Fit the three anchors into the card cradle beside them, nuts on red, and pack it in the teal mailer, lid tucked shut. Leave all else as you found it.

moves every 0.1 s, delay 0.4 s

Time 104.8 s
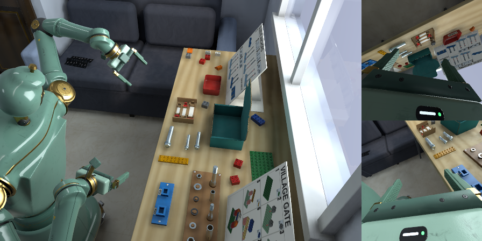C546 R437714394533553578592499462110e400728296 L450693504562579499554458573110e349653531

hold
R499498500 L499498500
R499495500e498493499 L499495500e499495501
R499490500e496487498 L498490500e499490501
R498486500500500499500e494482498 L498486500500500499500e499485502
R498483500e493479499 L498482500e499482503
R499479500e493476500 L499479500e500479504
R499475500e494473500 L499475500e501477503
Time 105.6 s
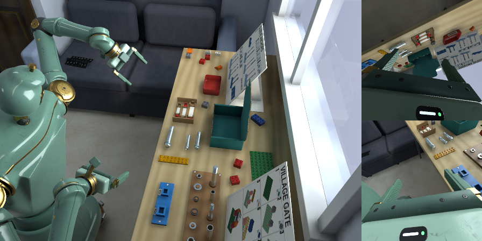C546 R437712394533553578592499462110e400727296 L450692504562579499554458573110e348652531

R500474500e495472501 L499474500e501477503
R500477500e493475501 L499477500e500477503
R499478500e493476501 L500478501e500477503
R499478500e493476501 L499479500e501478503
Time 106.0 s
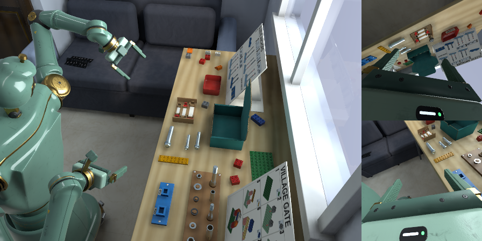C546 R436704394533552578592498462110e397718295 L449683504562578499554458573110e348644532

R499479500e493476501 L499479500e501479503
R500480500e492477501 L500480500e501479503
R500480499e492477501 L500479500e501478503
R500480499e492477501 L499479500e500478503
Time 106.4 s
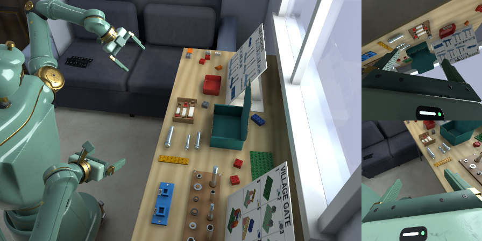C546 R436692394533552578592498462110e394704296 L449672504562578499554458573110e349632534

R499479500e493476501 L499478500e500478502
R499479500e494477501 L500479500e501479502
R500480500e494478501 L500481500e501479502
R500479500e494477501 L500479500e500479502
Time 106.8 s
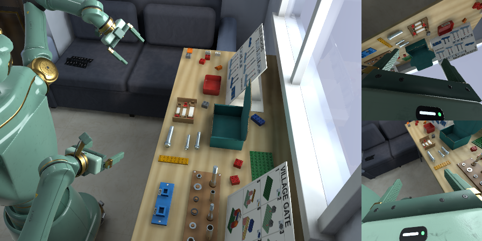C546 R436685394533552578592498462110e391696296 L449664504562578499554458573110e349624534

R499479500e494477501 L499478500e500479502
R499480500e494477501 L499480500e500479502
R500479500e495477501 L500480499e501478502
R500478499e495476501 L500478499e501478501
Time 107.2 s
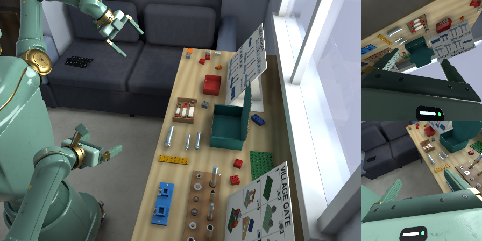C546 R436676394533552578592498462110e389686296 L449655504562578499554458573110e349615535

R500479499e495477501 L500479500e501479501
R500480500e495478501 L500479500e500479501
R500480500e496477501 L500479500e500479501
R500481500e495478501 L500481500e501480501
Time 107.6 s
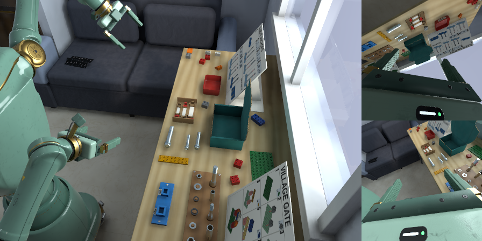C546 R436667394533552578592498462110e386676297 L449646504562578499554458573110e350606536

R500480500e496478501 L500480500e501479501
R500480500e496478501 L500480500e501479501
R499479500e496477501 L500480500e501479501
R499479500e496477501 L500479500e501478500
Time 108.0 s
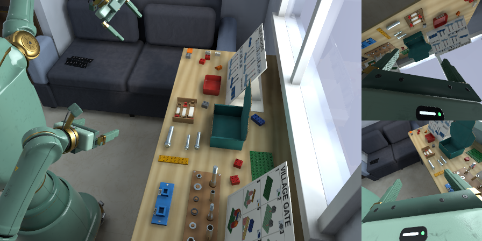C546 R436658394533552578592498462110e384666297 L449637504562578499554458573110e350596536

R500480499e496477501 L500479500e500478500
R500480499e497477501 L500480499e501478500
R500482500e496478501 L500482499e501479501
R500486500e495480501 L500485500e502480502
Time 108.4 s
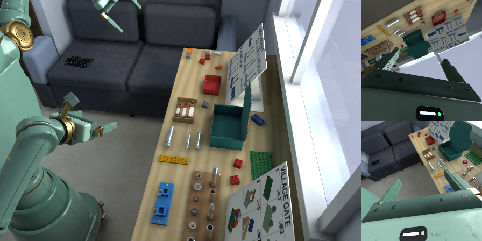C546 R436649394533552578592498462110e382657298 L450629504562578499554458573110e351587537

R500490500e497485500 L500490500e501486501
R500494500e499491499 L500495500500500501500e501493500
R500498500500500501500
hold
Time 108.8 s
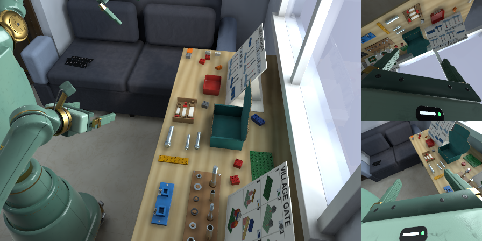C546 R437642394533553578592498462110e381647298 L450621504562578499554458573110e351578537

hold
hold
hold
R499498501501500500500
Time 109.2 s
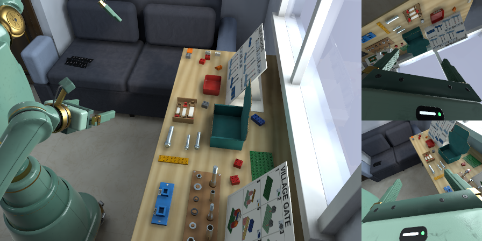C546 R437640394533553578592499462110e380642298 L450619504561579499554458573110e352574537

R498497503503499501500
R495495506505498503500
R493492509508498504500e500502501
R492489512510498505500e500501501
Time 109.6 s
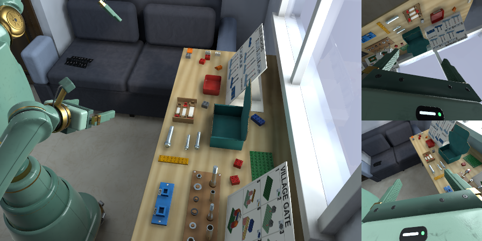C546 R437640394533553578592499462110e380642298 L450619504561579499554458573110e352574537

R490486514512497507500e500503502
R488483515515497509500e500506503
R488480515518497510500e500508504
R488476515520497512500e500508504
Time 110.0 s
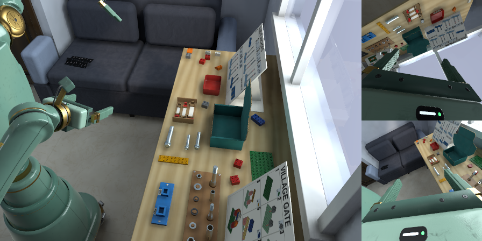C546 R435637397529547584593507464110e380644299 L450619504561579499554458573110e352574537

R489471513522497514500e500508505
R491468511524497515500e499510505
R494465508526497518500e499511506
R498463503527498521500e499512507
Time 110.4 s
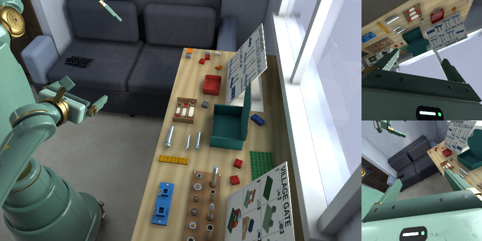C546 R430630404519529594592528473110e380646300 L450619504561579499554458573110e352574537

R503462498528499523500e498513507
R508462493530500525500e498513507
R514465488530500528500e498514508
R522470484530500530500e498515509
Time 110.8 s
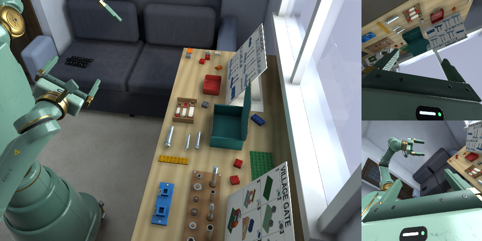C546 R426616408511499599582557491110e380649302 L450619504561579499554458573110e352574537

R528477480530501533500e497515510
R534486477529501536500e496515510
R538497475529500538500e496516510
R541509475528500540500
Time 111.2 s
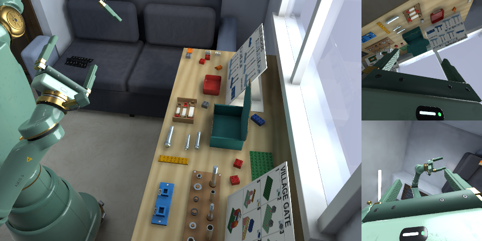C546 R431600404519463591553582522110e379654305 L450619504561579499554458573110e352574537

R541522477526499543500
R539534479526498545500
R536548479526498548500e489517509
R531561477527497552500e485519508
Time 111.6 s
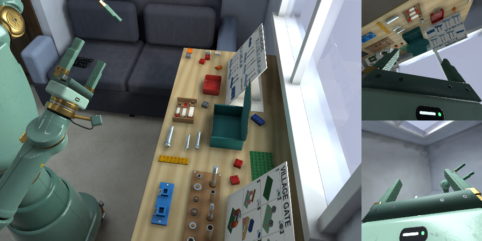C546 R446596395545446571506581558110e378660308 L450619504561579499554458573110e352574537

R522575475530497556500
R511587470534499559500
R498593465536502561500e469519497
R484592463537506560500e466517495
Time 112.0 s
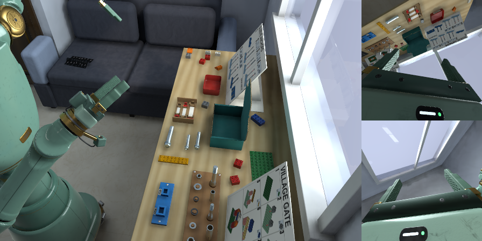C546 R463613385575464556459540582110e375666312 L450619504561579499554458573110e352574537

R472584464535509556500e465513494
R464575466532512551500e465509493
R458566469529513548500e466506492
R454558472525514545500e468504492
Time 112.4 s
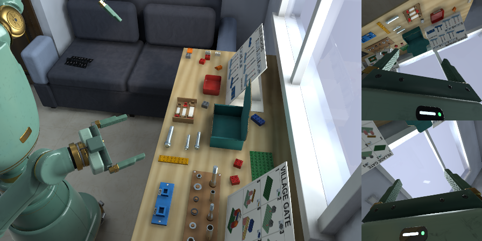C546 R466650372585512550460454579110e364675312 L450619504561579499554458573110e352574537

R452549475522515543500e470502493
R451541478520515540500e472500493
R450534480517514537500e473498493
R452528482514513534500e475497493
